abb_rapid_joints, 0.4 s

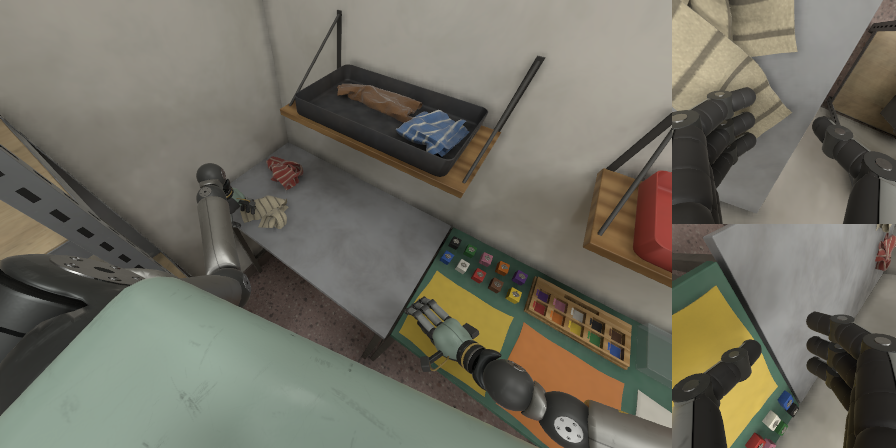R joints 56 64 -123 128 18 -25 43, 367 -108 98, 48 59 -65, 33 56 76, 40, tips 0 -30 145, 23 28 147, 0 28 147, -23 28 146. L joints 19 10 44 77 -9 -92 -33, 493 565 39, 13 0 -99, -99 -5 -13, 51, tips 0 35 145, 23 -33 147, 0 -34 147, -23 -33 147. Torso joints 791. Base. Head 23 54. Camera 121 28 767, 53 22 -81, 39 -92 0
T_ROB_R: MoveAbsJ [56.1,63.9,-122.9,127.9,18.2,-24.8,43.1], vmax, fine, tool0;
T_ROB_R: g_MoveTo 39.8;
T_ROB_R: Set_thumb [0.0,-29.6,145.2];
T_ROB_R: Set_index [23.0,27.9,146.9];
T_ROB_R: Set_middle [0.0,27.9,146.7];
T_ROB_R: Set_ring [-23.0,27.8,146.4];
T_ROB_L: MoveAbsJ [18.6,10.4,44.3,77.3,-9.1,-92.4,-33.4], vmax, fine, tool0;
T_ROB_L: g_MoveTo 50.7;
T_ROB_L: Set_thumb [0.0,34.8,144.6];
T_ROB_L: Set_index [23.0,-32.6,146.7];
T_ROB_L: Set_middle [0.0,-33.6,146.8];
T_ROB_L: Set_ring [-23.0,-32.8,146.7];
Set_torso [790.6];
Set_base [0.0,0.0,0.0];
Set_head [22.8,54.4];

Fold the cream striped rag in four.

T_ROB_R: g_MoveTo 40.0;
T_ROB_R: Set_thumb [0.0,-29.8,145.2];
T_ROB_R: Set_index [23.0,28.0,146.8];
T_ROB_R: Set_middle [0.0,27.9,146.5];
T_ROB_R: Set_ring [-23.0,28.2,146.3];
T_ROB_L: MoveAbsJ [18.2,10.5,45.7,76.3,-10.6,-91.6,-35.5], vmax, fine, tool0;
T_ROB_L: g_MoveTo 49.9;
T_ROB_L: Set_thumb [0.0,35.2,144.3];
T_ROB_L: Set_index [23.0,-33.1,146.5];
T_ROB_L: Set_middle [0.0,-32.5,146.8];
T_ROB_L: Set_ring [-23.0,-33.1,146.5];
Set_base [-0.1,0.1,0.0];
Set_head [22.6,54.3];
